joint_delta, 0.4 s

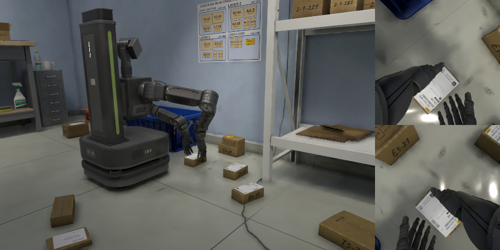R joints 77 64 -122 111 -114 31 -36, 415 -210 108, 12 83 -55, 17 -56 -81, 31, tips 58 74 73, 27 114 88, 5 122 93, -18 114 89, -40 96 78. L joints 59 -2 -100 81 -133 59 4, 417 -199 108, 15 -82 -55, -15 -57 81, 31, tips 58 -74 73, 27 -113 89, 5 -122 93, -18 -114 89, -40 -96 77. Torso joints 57. Base. Camera -908 -1395 673, 71 67 -22, 69 -73 -3

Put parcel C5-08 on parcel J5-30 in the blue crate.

R463468498460471468523496t500500500i499495504m500496503r500495504l501497502 L434491537452451496456496t500500500i500504503m500505504r501505504l501504503 B500500500
